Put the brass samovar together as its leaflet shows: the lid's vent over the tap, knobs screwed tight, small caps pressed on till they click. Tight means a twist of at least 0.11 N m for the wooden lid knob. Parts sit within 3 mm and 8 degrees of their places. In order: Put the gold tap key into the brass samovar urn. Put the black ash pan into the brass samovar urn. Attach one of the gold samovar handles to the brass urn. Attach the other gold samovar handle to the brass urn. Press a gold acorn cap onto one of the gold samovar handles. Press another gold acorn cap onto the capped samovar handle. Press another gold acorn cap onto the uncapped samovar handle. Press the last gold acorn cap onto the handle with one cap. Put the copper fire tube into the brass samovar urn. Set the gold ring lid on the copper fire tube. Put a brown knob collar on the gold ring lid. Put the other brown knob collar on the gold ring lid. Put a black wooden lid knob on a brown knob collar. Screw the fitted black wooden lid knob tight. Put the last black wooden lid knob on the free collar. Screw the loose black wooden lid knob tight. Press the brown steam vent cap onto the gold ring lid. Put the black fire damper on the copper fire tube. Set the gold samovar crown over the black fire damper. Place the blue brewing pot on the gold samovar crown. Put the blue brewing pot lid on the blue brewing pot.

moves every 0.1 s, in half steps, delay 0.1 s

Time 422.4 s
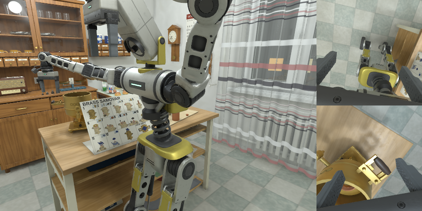C515 R326557548500600500401500512090e395524541 L463500383500600500437500577110e528469364

B479500499
B471500499
B463500499
B455500499
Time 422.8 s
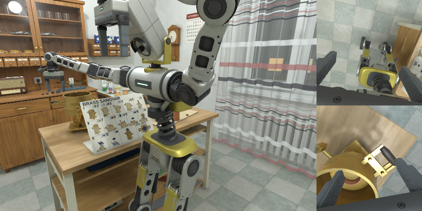C515 R334557554500600500401500512090e401524546 L470500389500600500437500577110e534469369

B448500498
B443500498
B438500498
B434500498
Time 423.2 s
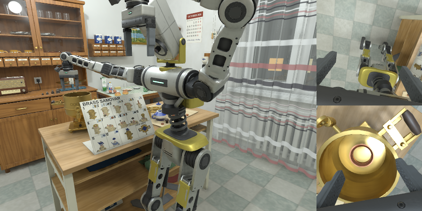C515 R352557569500600500401500513090e418524560 L487500403500600500437500578110e550469383

B431500498
B429500498
B428500498
B428500498
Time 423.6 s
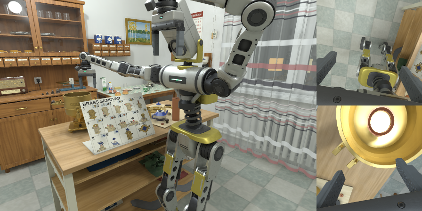C515 R375557589500600500401500513090e441524579 L510500422500600500438500578110e572469401

B429500498
B431501498
B435501498
B439500498
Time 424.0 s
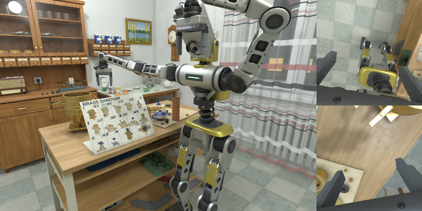C515 R399557609500600500401500514090e465524598 L533500441500600500438500579110e595469419

R498500499 B444500499
B450500499
B457500499
B465500499
